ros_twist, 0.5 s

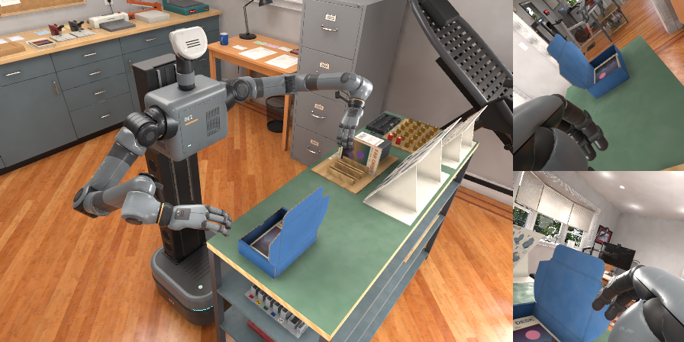R 508 -293 1055, 25 57 -78, 79 35 50, 62, tips 17 7 123, 27 86 125, 6 86 124, -16 86 121. L 528 379 1039, 9 -7 -99, -26 96 -9, 28, tips 17 -24 124, 26 -69 124, 6 -69 124, -15 -69 121. Base. Camera 1074 -770 1786, -53 61 -59, 75 67 1

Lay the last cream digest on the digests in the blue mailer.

right_twist: {linear: {x: 0.000, y: 0.000, z: 0.000}, angular: {x: 0.00, y: 0.00, z: 0.00}}
right_gripper: {position: 0.062}
right_thumb: {thumb_x: 0.000, thumb_y: 0.000, thumb_z: 0.000}
right_index: {index_x: 0.000, index_y: 0.000, index_z: 0.000}
right_middle: {middle_x: 0.000, middle_y: 0.000, middle_z: 0.000}
right_ring: {ring_x: 0.000, ring_y: 0.000, ring_z: 0.000}
left_twist: {linear: {x: 0.005, y: 0.214, z: -0.024}, angular: {x: 0.12, y: 0.11, z: -0.57}}
left_gripper: {position: 0.029}
left_thumb: {thumb_x: 0.000, thumb_y: 0.000, thumb_z: 0.000}
left_index: {index_x: 0.000, index_y: 0.000, index_z: 0.000}
left_middle: {middle_x: 0.000, middle_y: 0.000, middle_z: 0.000}
left_ring: {ring_x: 0.000, ring_y: 0.000, ring_z: 0.000}
cmd_vel: {linear: {x: 0.000, y: 0.000}, angular: {z: 0.000}}
